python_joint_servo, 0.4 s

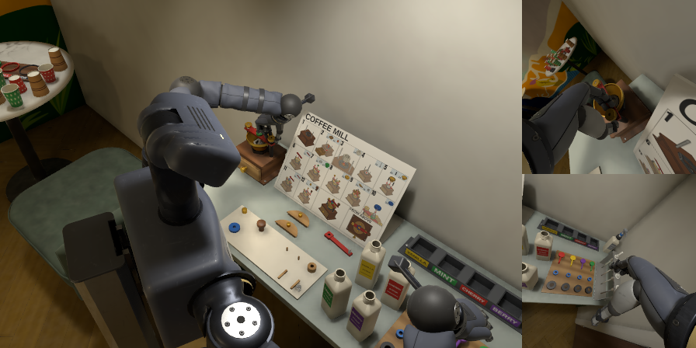R joints 85 85 -66 131 -105 78 -133, 441 -329 1141, 0 0 -100, 100 0 0, 96, tips 15 -12 123, 21 106 124, 4 106 125, -13 107 122, -28 104 102. L joints 80 69 -92 93 57 -101 129, 482 526 970, 1 0 -100, 25 -97 0, 28, tips 15 -26 124, 24 -69 126, 6 -68 125, -10 -40 66, -21 -39 59. Torso joints 753. Base. Camera -23 -544 1939, 28 66 -70, 91 -41 -1
right.servo_j([1.480, 1.479, -1.160, 2.284, -1.833, 1.369, -2.323])
right.gripper.move(0.096)
right.move_thumb(0.015, -0.012, 0.123)
right.move_index(0.021, 0.106, 0.124)
right.move_middle(0.004, 0.106, 0.125)
right.move_ring(-0.013, 0.107, 0.122)
right.move_little(-0.028, 0.104, 0.102)
left.servo_j([1.398, 1.205, -1.614, 1.615, 0.990, -1.768, 2.243])
left.gripper.move(0.028)
left.move_thumb(0.015, -0.026, 0.124)
left.move_index(0.024, -0.069, 0.126)
left.move_middle(0.006, -0.068, 0.125)
left.move_ring(-0.010, -0.040, 0.066)
left.move_little(-0.021, -0.039, 0.059)
torso.move(0.753)
base.move(0.000, 0.000, 0.000)

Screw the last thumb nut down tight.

right.servo_j([1.477, 1.479, -1.164, 2.282, -1.836, 1.365, -2.324])
left.servo_j([1.393, 1.186, -1.608, 1.581, 1.014, -1.792, 2.273])
left.move_index(0.024, -0.068, 0.126)
left.move_middle(0.006, -0.069, 0.125)
left.move_ring(-0.010, -0.041, 0.065)
